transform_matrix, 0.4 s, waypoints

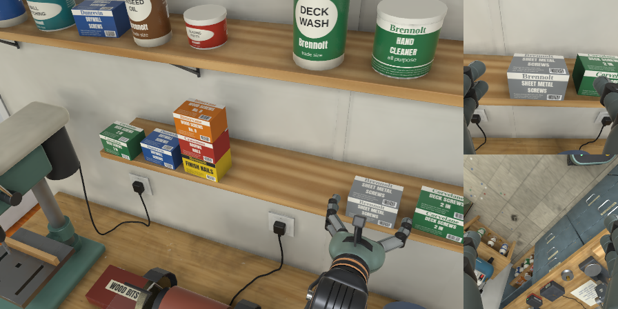R 324 -498 34, 0 0 -100, 0 100 0, 126, tips 0 -75 146, 12 74 147, -12 74 147. L 620 393 88, 72 68 -15, 69 -72 0, 114, tips 0 66 146, 12 -65 147, -12 -66 146. Camera 239 -33 685, 22 75 -63, 94 -34 -8
right matrix: -1.000 -0.001 -0.001 0.324 -0.001 1.000 0.001 -0.498 0.001 0.001 -1.000 0.034; gripper: 0.126; thumb: 0.000 -0.075 0.146; index: 0.012 0.074 0.147; middle: -0.012 0.074 0.147
left matrix: 0.110 0.689 0.716 0.620 0.109 -0.725 0.680 0.393 0.988 0.004 -0.155 0.088; gripper: 0.114; thumb: 0.000 0.066 0.146; index: 0.012 -0.065 0.147; middle: -0.012 -0.066 0.146

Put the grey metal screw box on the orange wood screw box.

right matrix: -1.000 -0.001 0.000 0.324 -0.001 1.000 -0.001 -0.498 0.000 -0.001 -1.000 0.034
left matrix: 0.140 0.696 0.704 0.675 0.136 -0.718 0.682 0.451 0.981 0.001 -0.195 0.033; gripper: 0.118; thumb: 0.000 0.068 0.146; index: 0.012 -0.067 0.147; middle: -0.012 -0.067 0.146
